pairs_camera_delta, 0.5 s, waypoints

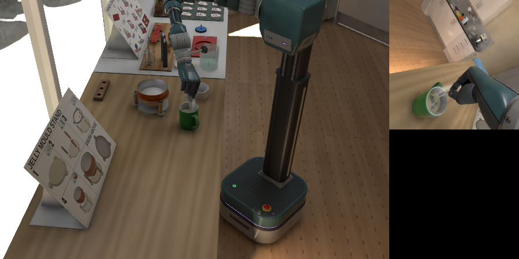R -17 -126 1774, -12 90 42, 47 43 -77, 0, tips 16 42 124, 16 53 126, 6 45 62, -10 43 56, -22 42 51. Base. Camera 1168, 2 -78 -63

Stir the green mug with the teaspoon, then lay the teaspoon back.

position x=-16 y=-4 z=+5 rotation rx=-0.1 ry=+0.1 rz=+0.0 grip=+1 thumb thumb_x=+4 thumb_y=+20 thumb_z=-8 index index_x=+5 index_y=-24 index_z=-11 middle middle_x=+0 middle_y=+0 middle_z=+0 ring ring_x=+0 ring_y=+0 ring_z=+0 little little_x=+0 little_y=+0 little_z=+0 | base forward=+0 left=+0 turn_left=+0.0
